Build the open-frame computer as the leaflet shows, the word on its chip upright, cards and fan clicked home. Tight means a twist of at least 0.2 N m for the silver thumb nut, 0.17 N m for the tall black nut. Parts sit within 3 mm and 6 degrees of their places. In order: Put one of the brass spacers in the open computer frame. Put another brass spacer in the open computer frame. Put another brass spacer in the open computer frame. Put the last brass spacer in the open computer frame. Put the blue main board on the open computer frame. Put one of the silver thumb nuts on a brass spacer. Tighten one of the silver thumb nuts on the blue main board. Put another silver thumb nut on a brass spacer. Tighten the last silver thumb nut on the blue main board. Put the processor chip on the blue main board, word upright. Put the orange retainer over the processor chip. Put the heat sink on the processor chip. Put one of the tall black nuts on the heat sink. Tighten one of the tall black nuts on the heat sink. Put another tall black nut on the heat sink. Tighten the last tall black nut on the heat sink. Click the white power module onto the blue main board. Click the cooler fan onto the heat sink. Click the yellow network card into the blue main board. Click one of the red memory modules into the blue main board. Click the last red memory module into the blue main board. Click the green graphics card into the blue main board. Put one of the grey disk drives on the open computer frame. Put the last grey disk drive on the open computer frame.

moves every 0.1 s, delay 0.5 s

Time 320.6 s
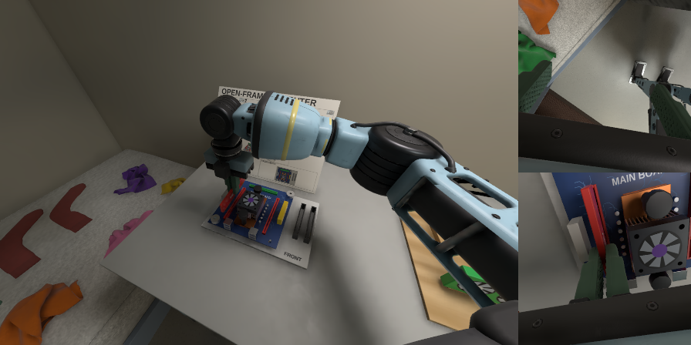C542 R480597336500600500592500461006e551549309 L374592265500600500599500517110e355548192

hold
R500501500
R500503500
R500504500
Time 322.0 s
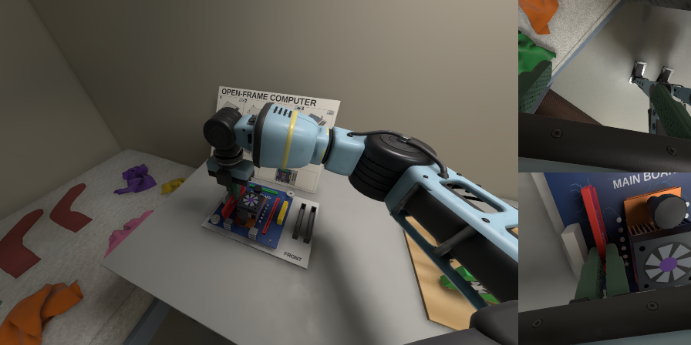C542 R480602336500600500592500461006e552551309 L374592265500600500599500517110e355548192

R500514500
R500517500e500505500
R500519500
R500520500
hold
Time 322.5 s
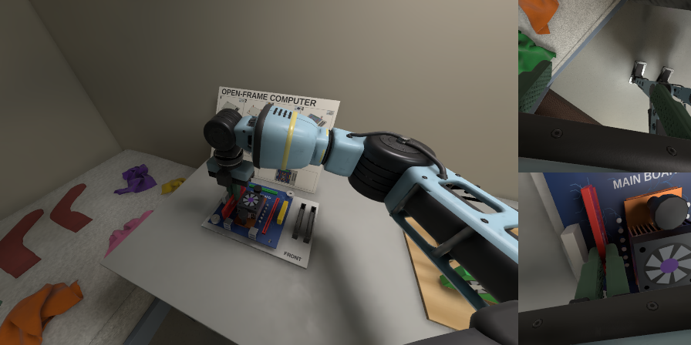C542 R480602336500600501592500461006e552552309 L374593266500600500599500517110e355548192

R500519500
R500517500
R500512500
R500505500
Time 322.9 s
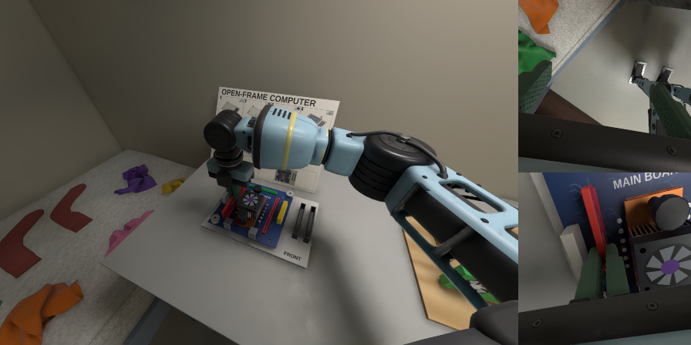C542 R480603336500600501592500461006e551551309 L374592266500600500599500517110e355548192

R500502500
R499499500
R499498500
hold
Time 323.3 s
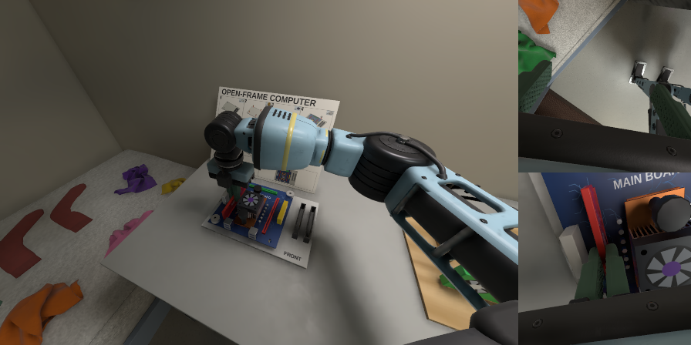C542 R480604336500600500592500461006e552552309 L374592266500600500599500517110e355548192

hold
R500498500500500500510
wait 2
R500500500
hold
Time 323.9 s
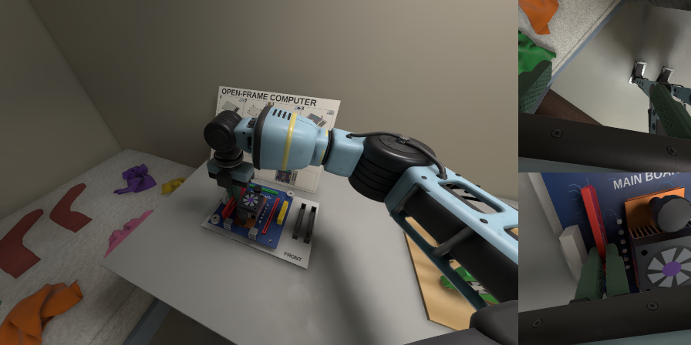C542 R480604336500600500592500461006e552551308 L374592265500600500599500517110e355548192

hold
R500492500
R500482499
R502471498
R506466495
R521471486e523485502
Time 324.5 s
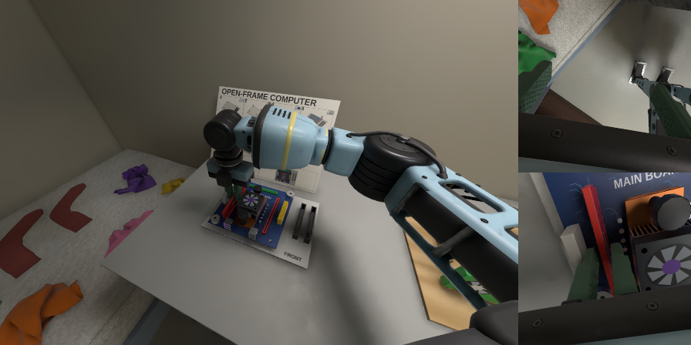C542 R480603336500600500592500461016e551551308 L374592265500600500599500517110e355548192

R536481477e541490502
R545491473e549497500
R548498473e553501496
R549501475e551503493
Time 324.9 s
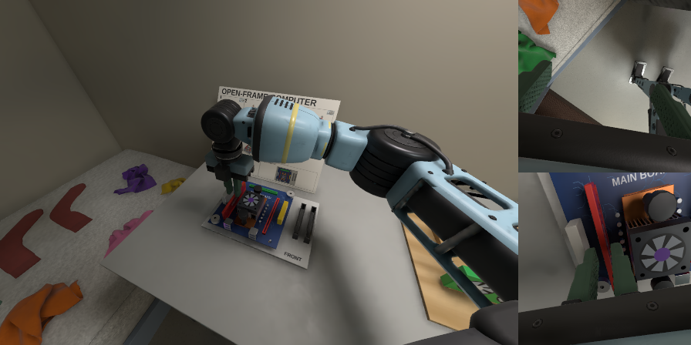C542 R481594335500600500592500461016e553546309 L374592265500600500599500517110e355548192

R549502477e552502489
R551502479e550505486
R552502480e550504482
R552503481e550505478
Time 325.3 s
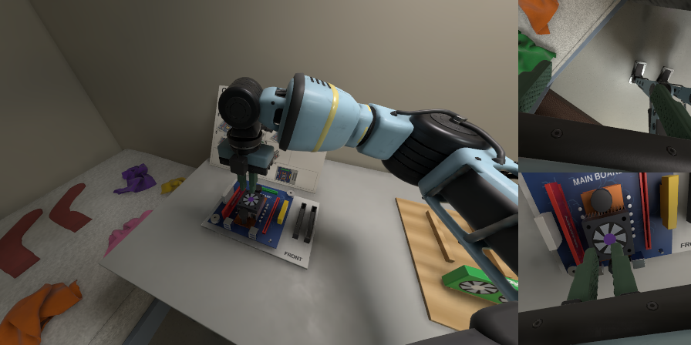C542 R496586325500600501592500461016e573543308 L374592265500600500599500517110e355548192

R552502482500499500500e550503473
R553502483e550502468
R552502485
R552502486
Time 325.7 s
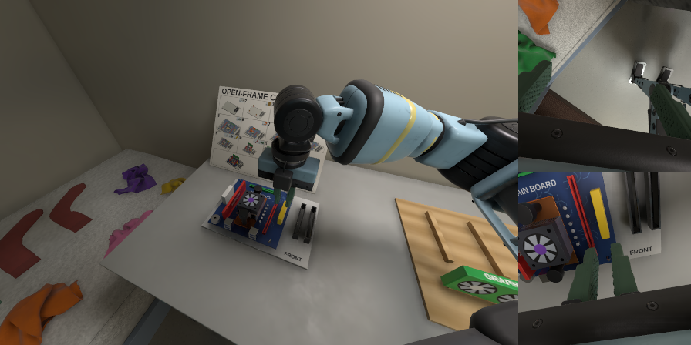C542 R518587315500600501592500461016e595545302 L374592265500600500599500517110e355548192

R553502486
R553501487
R553501488
R553502489
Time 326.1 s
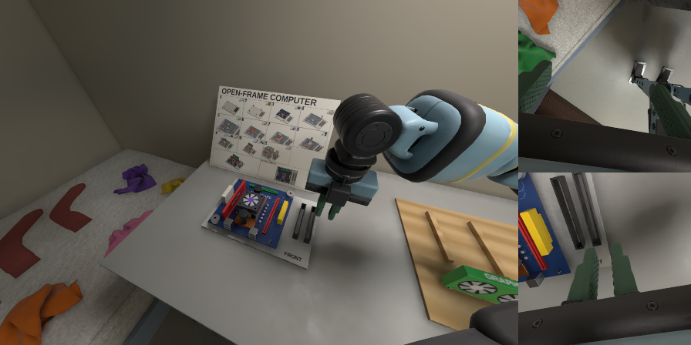C542 R541588307500600501592501462016e617546288 L374592265500600500599500517110e355548192

R553502489
R553501489
R554501490
R554501491e511499449
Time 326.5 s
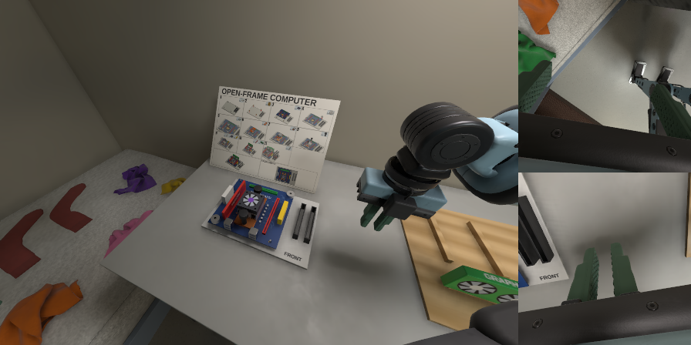C542 R564588301500600501592501462016e634547267 L374592265500600500599500517110e355548192

R554501491500499500500e506502453
R554501491e503503457
R554502491
R554502492
